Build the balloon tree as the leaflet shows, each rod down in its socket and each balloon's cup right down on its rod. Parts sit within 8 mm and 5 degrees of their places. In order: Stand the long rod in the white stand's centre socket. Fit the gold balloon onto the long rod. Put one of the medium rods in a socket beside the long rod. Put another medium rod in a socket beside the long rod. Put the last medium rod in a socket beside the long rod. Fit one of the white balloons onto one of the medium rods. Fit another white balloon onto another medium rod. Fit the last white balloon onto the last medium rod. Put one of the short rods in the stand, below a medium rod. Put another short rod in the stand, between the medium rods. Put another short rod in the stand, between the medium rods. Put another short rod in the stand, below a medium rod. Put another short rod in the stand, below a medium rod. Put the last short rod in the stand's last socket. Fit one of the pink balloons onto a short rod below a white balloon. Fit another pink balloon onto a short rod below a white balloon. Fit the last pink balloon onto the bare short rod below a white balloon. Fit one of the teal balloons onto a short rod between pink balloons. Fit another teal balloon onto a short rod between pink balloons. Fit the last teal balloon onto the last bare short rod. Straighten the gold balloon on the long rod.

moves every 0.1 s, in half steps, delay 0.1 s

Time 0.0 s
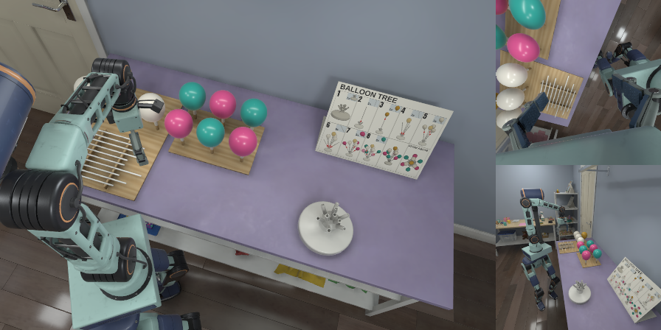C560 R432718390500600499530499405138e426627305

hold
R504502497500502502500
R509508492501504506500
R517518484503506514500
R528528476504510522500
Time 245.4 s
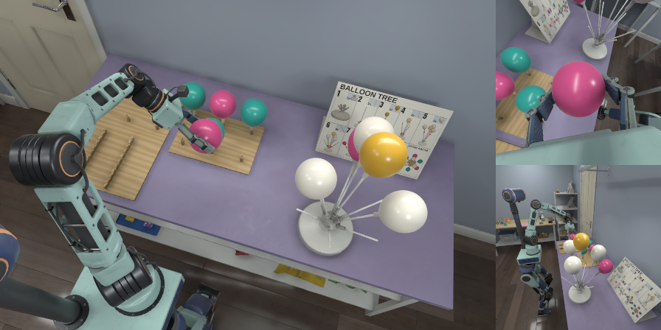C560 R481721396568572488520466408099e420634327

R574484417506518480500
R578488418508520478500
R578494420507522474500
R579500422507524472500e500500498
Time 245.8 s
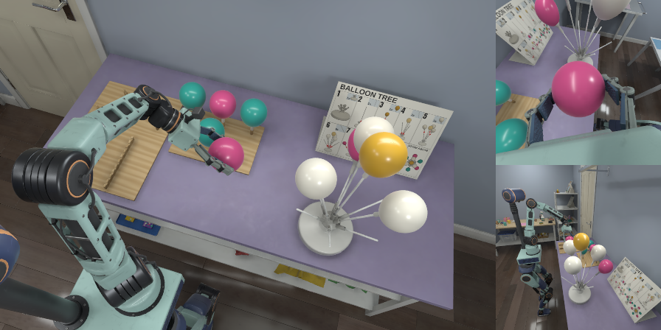C560 R498718378576562482502470405099e426630317

R579506424508524470500e489504514
R577510426508524470500
R576514428506524470500
R573516435507524472500
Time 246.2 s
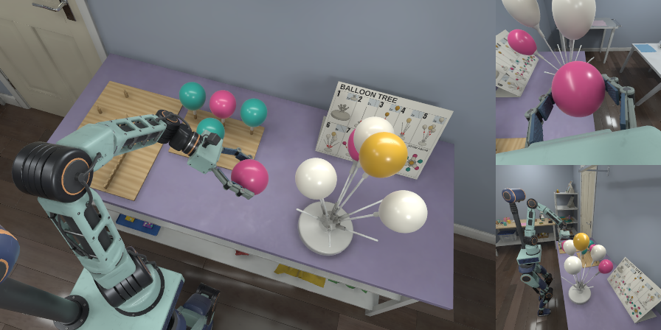C560 R515719361584546470478478405099e425631320

R565516445508520476500
R554514455506516480500
R537510468504512487500
R523506481502508491500
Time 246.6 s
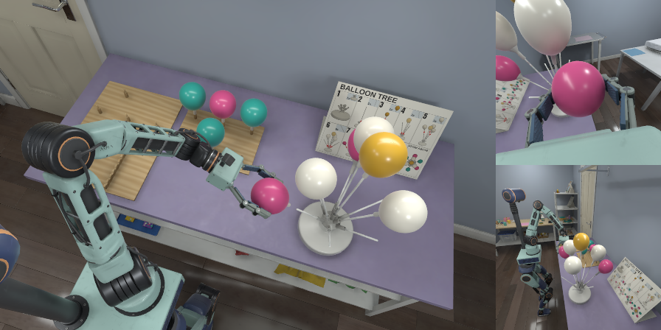C560 R528723349585533460462487408099e421637335

R511502492
hold
hold
hold
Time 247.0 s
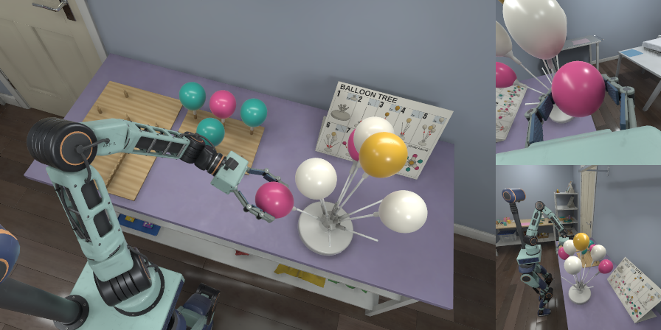C560 R530723347585531458459489409099e421639339

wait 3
R504502501
R509504502
R511506502
R508506500
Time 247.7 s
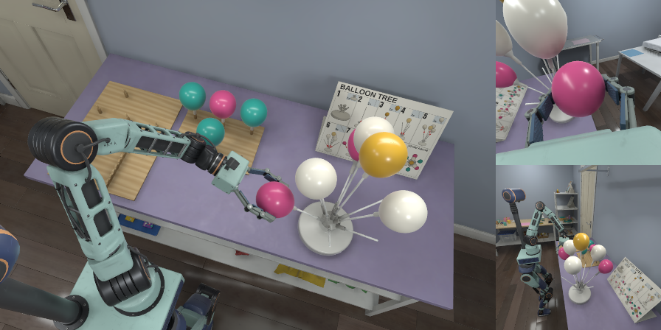C560 R531723348585531458459489409099e421640340

R508510500
R511514502
R515520503
R519522502
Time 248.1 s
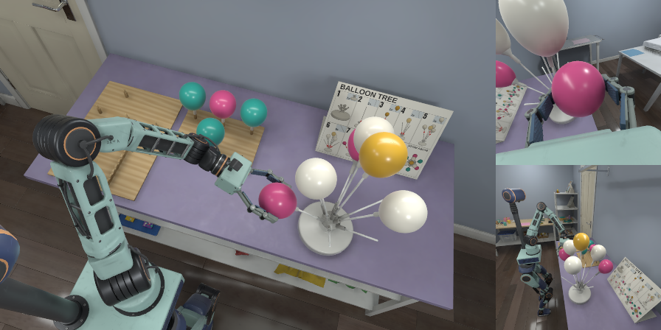C560 R533726348585531458459489409099e421642343

R517520503
R515518503
hold
hold
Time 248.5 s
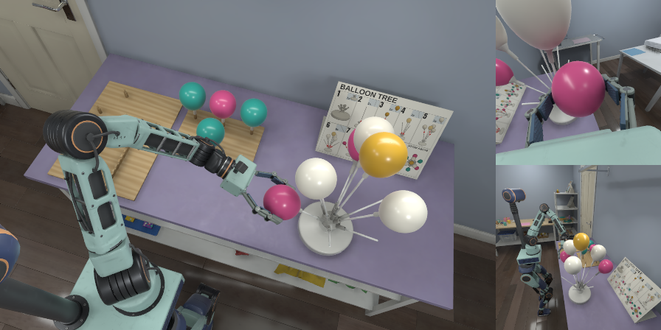C560 R537730349585531458459489409099e422646349

hold
R502504500500500500522
hold
hold
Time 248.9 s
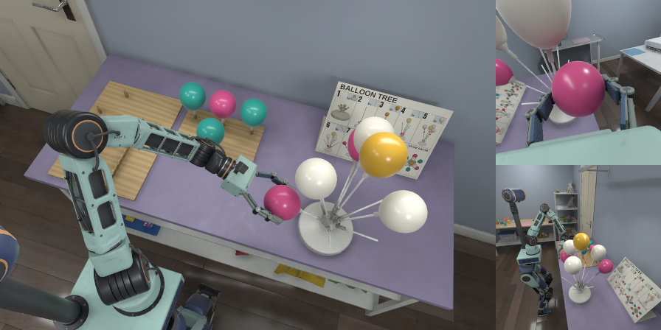C560 R536730348585531458459489409099e422646350

hold
R500498500
hold
R498498502
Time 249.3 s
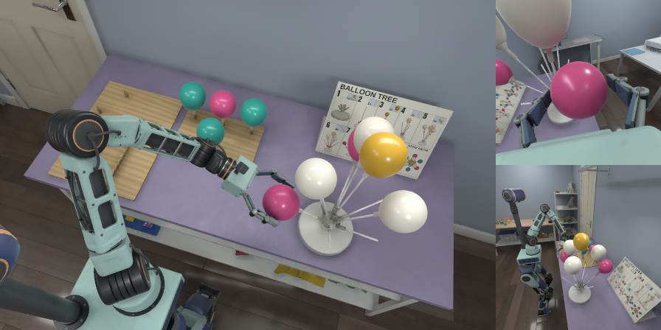C560 R537730349585531458459489409121e422646350

R487496507
R476492511
R464486515
R455484521
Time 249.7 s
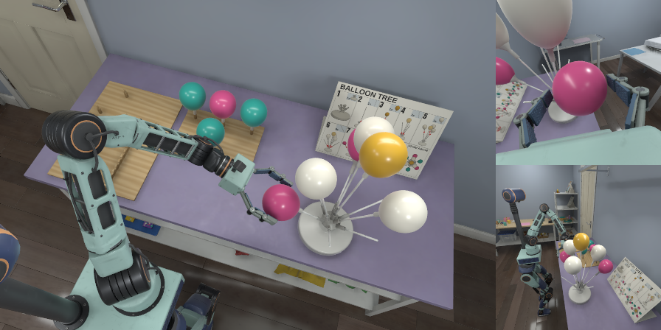C560 R534729350585531458459489409121e421645348

R452484524500500500500
R449484530
R444486547504498501500
R442492568509498502500
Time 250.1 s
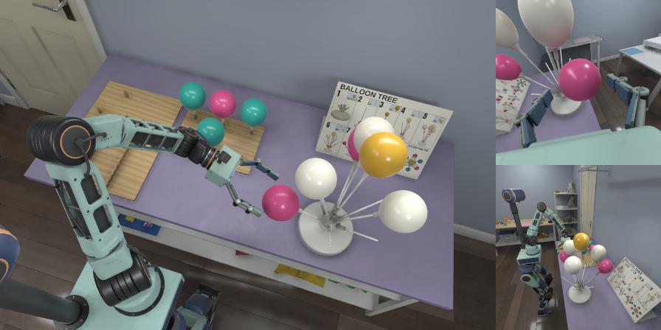C560 R524726355586531459460489409121e417642342

R445500584513498502500
R452506597515496503500
R455510602515496503500
R459510602517496505500
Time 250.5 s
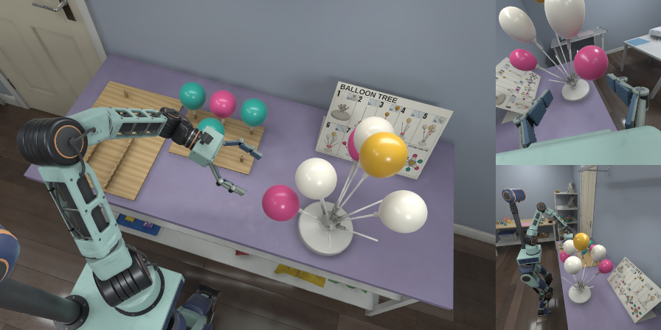C560 R512725373586536464462497407121e413643343

R459510606517494505500
R461510601518494507503
R461510601520494506500
R459508604520494506500
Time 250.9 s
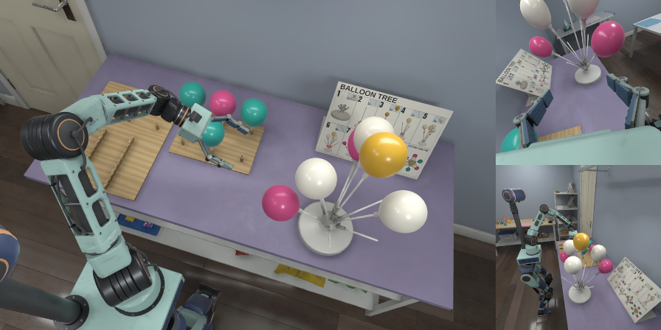C560 R503728396585543471465507407123e411649349

R458508600518494507500
R459510602520494508500
R459512602520494510500
R459512602520494510500
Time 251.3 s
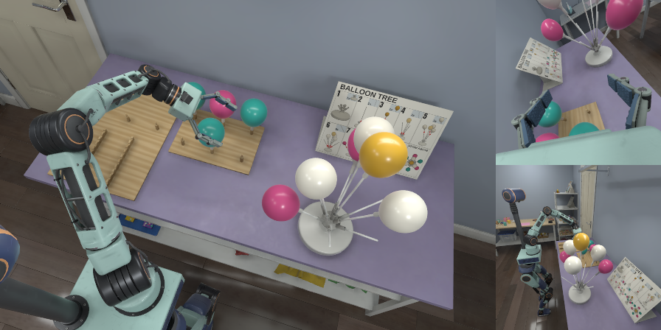C560 R493730418584551481468519407124e410655356

R461516603521494512500
R462522601519494513500
R462530601519494515500
R466538598521496514500
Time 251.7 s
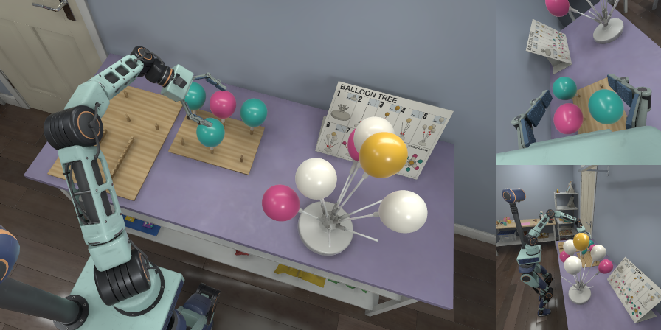C560 R484733441579560492468529410124e412663364

R473550591521496516500
R479564581520496517500
R490568563517496515500
R496564544515498513500
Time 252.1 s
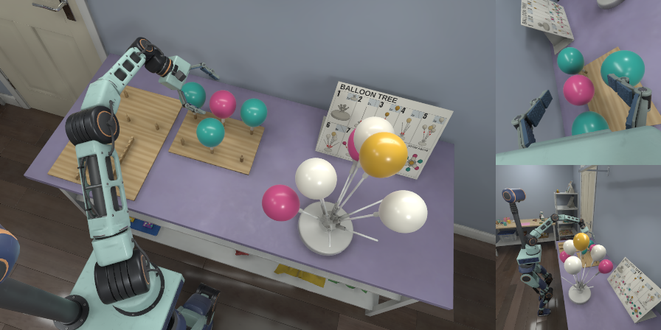C560 R478744460572570502466538414124e416676374

R502546522510498508500
R504528509507498505500
R503514504
hold
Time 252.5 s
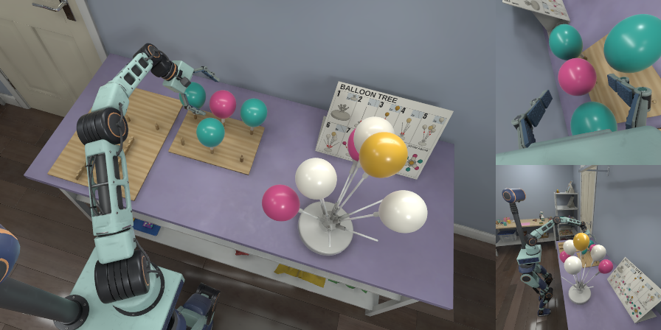C560 R478755467567574508464542417124e419680376

hold
hold
hold
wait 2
R513512502
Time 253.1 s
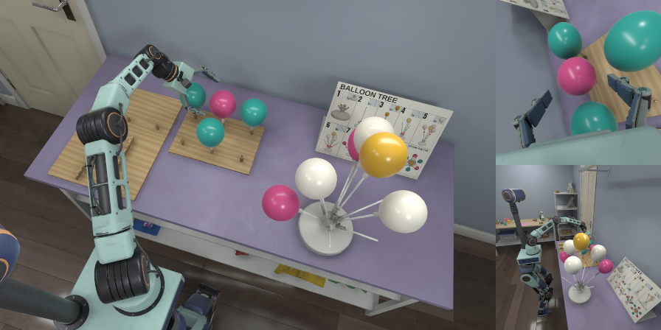C560 R478756467566574509464542417124e419680376

R525526505502502498500
R540540507
R544548508
R544546506
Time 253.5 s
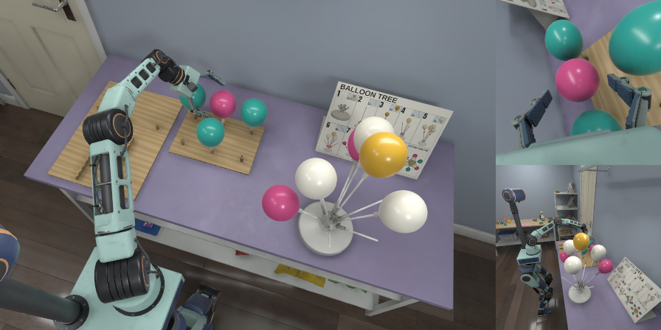C560 R484762468567574509464543417124e421684378

R534538506502500500500
R519522502
R509508502
hold
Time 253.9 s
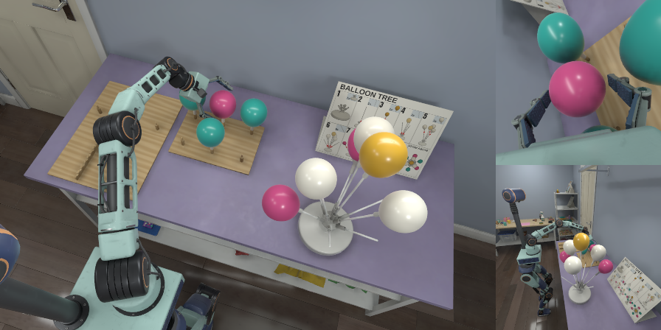C560 R490769469567573509463544418124e425689381

hold
R500500500500500500472
hold
hold
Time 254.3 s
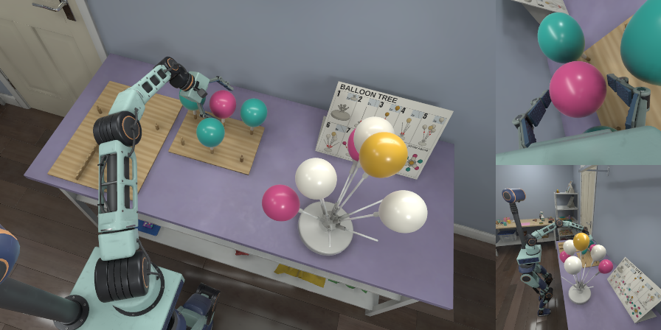C560 R490769469567573509463544418119e425689381

hold
hold
R500502500
hold
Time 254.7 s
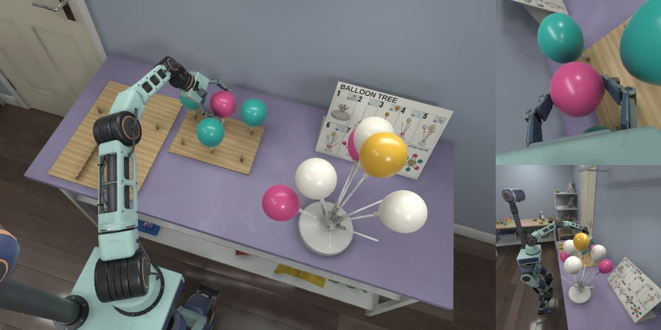C560 R490769468567574509463543418102e425689381

hold
R500490502498498500493
R500474502496496501500
R500456502
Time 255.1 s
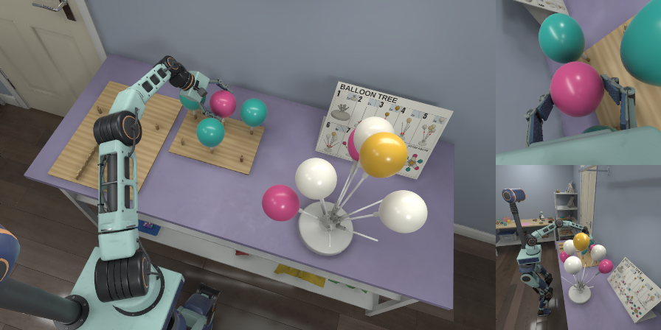C560 R490767469567574509464542417100e425689381

R502442498
R504426491500500502500
R510410486
R517404472499502504500
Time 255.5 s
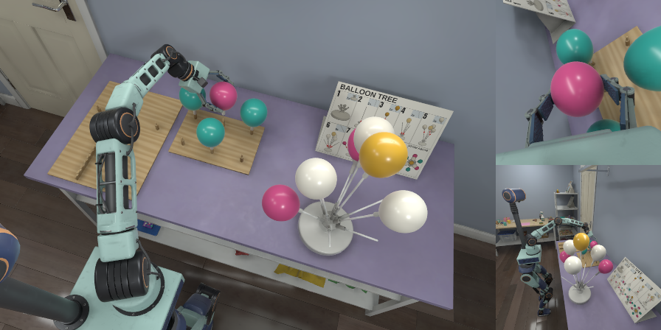C560 R491753468566574510465542416099e426681378

R523404463497504505500
R529406452497504505500
R534408445497502505500
R535414440497502507500e527434452
